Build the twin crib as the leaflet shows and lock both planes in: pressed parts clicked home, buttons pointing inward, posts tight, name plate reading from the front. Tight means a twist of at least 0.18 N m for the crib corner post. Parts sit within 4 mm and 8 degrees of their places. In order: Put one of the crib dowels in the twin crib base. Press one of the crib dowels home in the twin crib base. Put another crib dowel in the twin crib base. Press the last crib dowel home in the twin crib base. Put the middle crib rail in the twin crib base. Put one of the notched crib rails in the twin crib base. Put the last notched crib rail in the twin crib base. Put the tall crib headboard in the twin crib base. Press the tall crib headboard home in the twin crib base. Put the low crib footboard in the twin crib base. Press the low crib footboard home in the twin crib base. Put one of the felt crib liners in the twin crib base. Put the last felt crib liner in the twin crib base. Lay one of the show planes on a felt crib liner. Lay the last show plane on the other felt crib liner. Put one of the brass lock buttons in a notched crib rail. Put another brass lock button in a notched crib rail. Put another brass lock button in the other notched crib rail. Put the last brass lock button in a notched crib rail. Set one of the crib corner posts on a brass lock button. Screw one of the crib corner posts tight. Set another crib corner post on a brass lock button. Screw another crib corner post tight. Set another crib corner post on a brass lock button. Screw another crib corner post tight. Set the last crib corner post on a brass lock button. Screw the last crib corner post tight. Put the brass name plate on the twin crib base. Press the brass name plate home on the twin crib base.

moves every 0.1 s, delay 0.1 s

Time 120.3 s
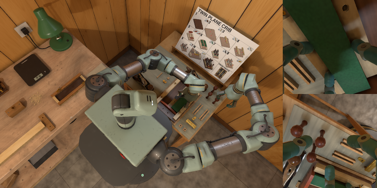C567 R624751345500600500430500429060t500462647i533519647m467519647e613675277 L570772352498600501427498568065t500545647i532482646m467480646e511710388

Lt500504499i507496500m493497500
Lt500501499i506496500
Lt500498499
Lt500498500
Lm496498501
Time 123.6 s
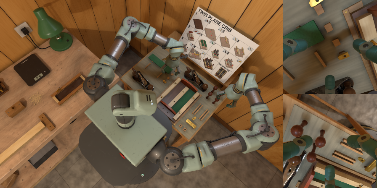C567 R624751345500600500430500429060t500462647i533519647m467519647e613675277 L546764405501600499569499427078t500547646i540477646m459476647e481679415

L485501530501553500500
L485502530501553500500
L486503530500554500500
L486504530500554500500
L486506529500552500500
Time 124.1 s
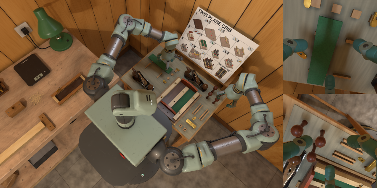C567 R624751345500600500430500429060t500462647i533519647m467519647e613675277 L540766420500600499491499400078t500547646i540477646m459476647e476677417

L486509528501549500500
L488513522501540500500
L491515516501530500500
L495511507500517500500
hold
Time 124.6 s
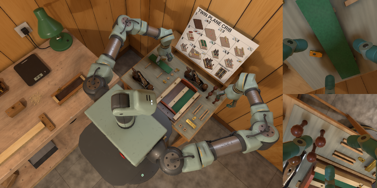C567 R624751345500600500430500429060t500462647i533519647m467519647e613675277 L535770430500600500435500424078t500547646i540477646m459476647e473679418

L499499500
hold
hold
L499509499t500503500i504498500m498499500
L500520498
L500528498
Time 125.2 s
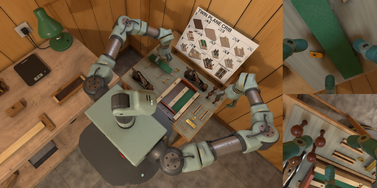C567 R624751345500600500430500429060t500462647i533519647m467519647e613675277 L535772431500600500430500428079t500548646i541477646m459476647e473681418

L500525499
L499516499m499499500
hold
hold
hold
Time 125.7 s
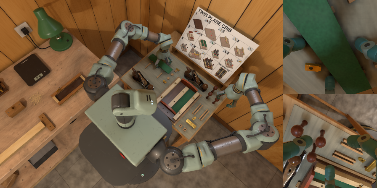C567 R624751345500600500430500429060t500462647i533519647m467519647e613675277 L535782431500600500430500428084t500550646i544475646m457475647e475688417

hold
hold
L500498499
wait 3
Lt500496500i496502500m504502500
Lt500488500i490506500m510506500
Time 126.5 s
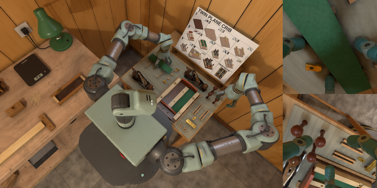C567 R624751345500600500430500429060t500462647i533519647m467519647e613675277 L535782431500600500430500428084t500550646i544475646m457475647e475687417

Lt500496500i495503500m505503500
Lt500498500m502501500
Lt500499500i499500500m501501500
Lt500494500i495503500m506504499
Lt500491499i490505499m510506498
Lt500490498i488507498m512507497
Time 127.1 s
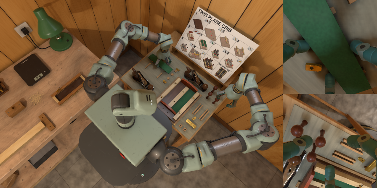C567 R624751345500600500430500429060t500462647i533519647m467519647e613675277 L535782431500600500430500428068t500542647i536479646m464479647e475687417

L499497499i490506498
L499486498501499500500t500488498i492507498m510508498
L500472495501497500500i495506499m508509498
L502455485500490500500m508510498
L505448471499481500500t500489498i495507499
